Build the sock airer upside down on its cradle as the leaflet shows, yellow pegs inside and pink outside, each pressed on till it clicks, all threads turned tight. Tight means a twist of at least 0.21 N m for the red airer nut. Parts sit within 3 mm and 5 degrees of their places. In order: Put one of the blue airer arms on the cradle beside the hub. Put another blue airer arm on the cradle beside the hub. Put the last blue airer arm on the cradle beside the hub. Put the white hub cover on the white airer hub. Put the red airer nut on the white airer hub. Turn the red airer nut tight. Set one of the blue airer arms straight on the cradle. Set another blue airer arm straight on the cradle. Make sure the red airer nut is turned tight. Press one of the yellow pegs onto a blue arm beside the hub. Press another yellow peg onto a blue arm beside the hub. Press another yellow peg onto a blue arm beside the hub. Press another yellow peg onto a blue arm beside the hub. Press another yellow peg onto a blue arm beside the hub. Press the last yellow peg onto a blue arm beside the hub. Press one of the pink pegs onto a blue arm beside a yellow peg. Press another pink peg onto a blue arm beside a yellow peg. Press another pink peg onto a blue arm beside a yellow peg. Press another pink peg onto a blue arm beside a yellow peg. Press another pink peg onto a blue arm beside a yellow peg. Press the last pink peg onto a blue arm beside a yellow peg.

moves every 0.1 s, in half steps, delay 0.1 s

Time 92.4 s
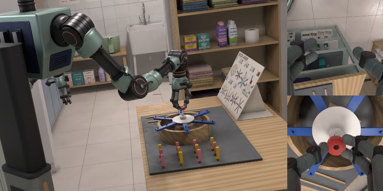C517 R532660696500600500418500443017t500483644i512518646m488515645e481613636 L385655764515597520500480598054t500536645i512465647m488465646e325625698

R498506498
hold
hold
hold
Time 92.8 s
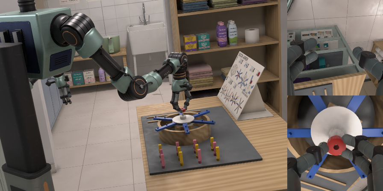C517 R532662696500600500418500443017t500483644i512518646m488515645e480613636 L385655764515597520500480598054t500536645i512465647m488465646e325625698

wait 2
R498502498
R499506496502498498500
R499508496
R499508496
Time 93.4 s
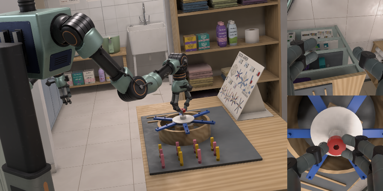C517 R532663695500600501418501443017t500483644i512518646m488515645e480614635 L385655764515597520500480598054t500536645i512465647m488465646e325625698

R496510497
R496512499
R498512500
R498516498500506502500
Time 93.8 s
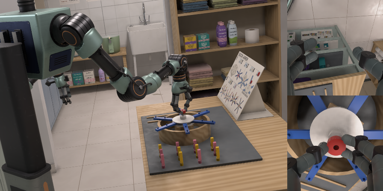C517 R532664695501600501418501443017t500483644i512518646m488515645e480614635 L384655764515597520500480598054t500536645i512465647m488465646e325625698

R498516498500530502500
R498516498498560502500
R498516498498590502500
R499516496500610502500
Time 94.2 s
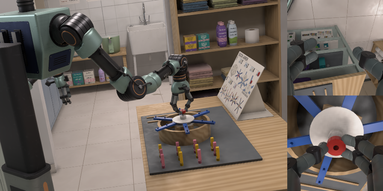C517 R532664695501600500406501467017t500482644i512518645m488515645e480614636 L384655764515597520500480598054t500536645i512465647m488465646e325625698

R499516494500622500500
R499516494500624500500
R497518494500624502500
R497518496500626502500
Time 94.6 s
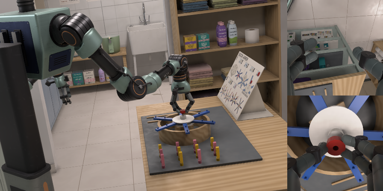C517 R532664695501600500412501548017t500482644i512517645m488514645e480614636 L384655764515597520500480598054t500536645i512465647m488465646e325625698

R496516497500624502500t500529485i500477491
R500508500500624500500
R498504498500624498500
R498504498500624498500
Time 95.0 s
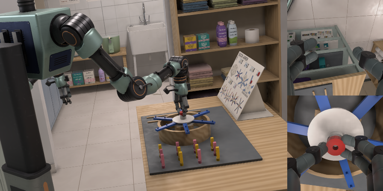C517 R532666695500600500480500598017t500482644i512517645m488514645e480614635 L384655764515597520500480598054t500536645i512465647m488465646e325625698

R498504500500624500500
R498504500500624500500
R498504500500622500500
R498504500500622500500
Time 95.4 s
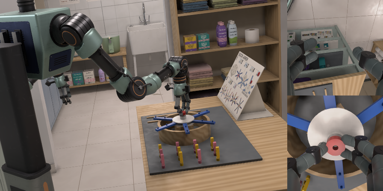C517 R532666694500600500562500578017t500482644i512517645m488514645e479614635 L384655764515597520500480598054t500536645i512465647m488465646e325625698

R498504502502624500500
R498504502500624500500
R498504502500624500500i500476490
R498504502500626500500
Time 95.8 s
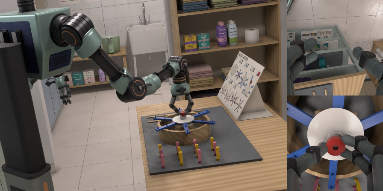C517 R532666694500600500600500504017t500482644i512517645m488514645e479614635 L384655764515597520500480598054t500536645i512465647m488465646e325625698

R498504502502624500500
R500504502502622500500
R500504502500624500500
R500504502500624500500
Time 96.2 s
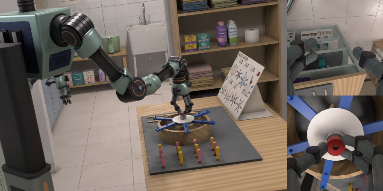C517 R531666695500600500567500426017t500482644i512517645m488514645e479614635 L384655764515597520500480598054t500536645i512465647m488465646e325625698

R500504502500622500500
R502504502502622500500
R502504502502610500500
R502504500502590500500
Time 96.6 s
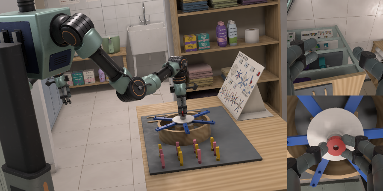C517 R531666695500600500499500400017t500482644i512518645m488515645e479614635 L384655764515597520500480598054t500536645i512465647m488465646e325625698

R500504500500554500500i500475489
R500504500500524500500
hold
hold
